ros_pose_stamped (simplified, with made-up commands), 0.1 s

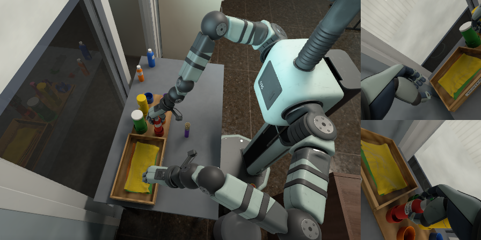R 568 -18 132, 0 0 -100, 100 10 0, 31, tips 14 17 104, 18 61 105, 3 61 105, -10 55 102. L 564 277 257, 13 -5 -99, -96 25 -14, 24, tips 12 -21 104, 17 -58 105, 3 -58 105, -10 -58 102. Base. Camera 500 461 971, -5 -50 -87, -100 7 1
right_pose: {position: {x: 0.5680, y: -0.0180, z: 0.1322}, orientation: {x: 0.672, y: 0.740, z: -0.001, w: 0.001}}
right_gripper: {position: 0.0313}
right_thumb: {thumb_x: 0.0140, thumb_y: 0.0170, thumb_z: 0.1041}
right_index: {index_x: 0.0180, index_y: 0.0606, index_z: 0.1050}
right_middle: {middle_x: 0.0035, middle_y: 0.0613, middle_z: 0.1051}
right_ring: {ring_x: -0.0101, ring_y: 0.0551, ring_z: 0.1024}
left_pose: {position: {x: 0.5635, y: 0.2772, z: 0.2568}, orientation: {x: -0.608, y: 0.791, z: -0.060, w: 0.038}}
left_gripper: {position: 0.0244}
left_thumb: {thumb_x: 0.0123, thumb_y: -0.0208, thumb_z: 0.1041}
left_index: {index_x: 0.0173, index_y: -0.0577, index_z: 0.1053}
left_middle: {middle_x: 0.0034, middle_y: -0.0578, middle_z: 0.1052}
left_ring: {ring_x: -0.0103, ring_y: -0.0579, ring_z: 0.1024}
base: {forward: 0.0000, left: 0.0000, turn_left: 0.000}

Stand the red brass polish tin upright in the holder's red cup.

right_pose: {position: {x: 0.5669, y: -0.0192, z: 0.1277}, orientation: {x: 0.672, y: 0.740, z: -0.001, w: 0.001}}
right_gripper: {position: 0.0167}
right_thumb: {thumb_x: 0.0151, thumb_y: 0.0334, thumb_z: 0.1001}
right_index: {index_x: 0.0177, index_y: 0.0506, index_z: 0.1032}
right_middle: {middle_x: 0.0038, middle_y: 0.0550, middle_z: 0.1034}
right_ring: {ring_x: -0.0101, ring_y: 0.0550, ring_z: 0.1024}
left_pose: {position: {x: 0.5635, y: 0.2773, z: 0.2566}, orientation: {x: -0.608, y: 0.791, z: -0.060, w: 0.038}}
left_gripper: {position: 0.0249}
left_thumb: {thumb_x: 0.0128, thumb_y: -0.0200, thumb_z: 0.1047}
left_index: {index_x: 0.0173, index_y: -0.0582, index_z: 0.1052}
left_middle: {middle_x: 0.0034, middle_y: -0.0585, middle_z: 0.1058}
left_ring: {ring_x: -0.0103, ring_y: -0.0573, ring_z: 0.1019}
